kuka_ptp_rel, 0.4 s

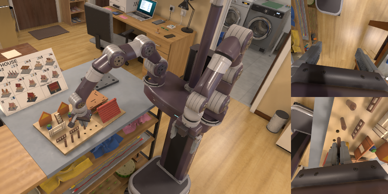R joints 12 37 47 58 -15 48 144, 455 -315 92, -21 -16 -97, 58 -81 1, 11. L joints 4 -5 12 133 1 39 -4, 303 204 297, 0 -1 -100, 0 100 -1, 94. Torso joints 835. Base. Camera 904 459 1013, -60 -49 -63, -70 71 11

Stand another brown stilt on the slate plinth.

R: PTP_REL {A1 9.24, A2 -11.65, A3 4.61, A4 9.99, A5 -3.89, A6 -4.08, A7 -6.60}
R: GRIP(0.0)
L: PTP_REL {A1 0.02, A2 0.10, A3 0.00, A4 -0.10, A5 0.01, A6 0.02, A7 -0.03}
